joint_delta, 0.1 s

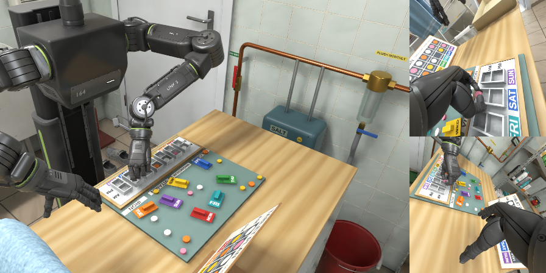R joints 118 81 -118 103 120 -62 -46, 465 -345 160, 0 0 -100, 50 87 0, 81, tips 13 -10 103, 18 89 104, 3 90 105, -11 90 102, -24 88 86. L joints 96 13 -114 116 46 -49 72, 394 -102 41, 0 0 -100, -61 79 0, 4, tips 14 -26 91, 15 -49 92, 6 -37 57, -8 -35 51, -18 -33 46. Torso joints 695. Base. Camera 967 -589 699, -47 68 -57, 80 60 5

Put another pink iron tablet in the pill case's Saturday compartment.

R501500501500500499501500t500500500r500500500 L485496496498482497508496t500497499i500503499m500500500r500500500l500500500 B500500500
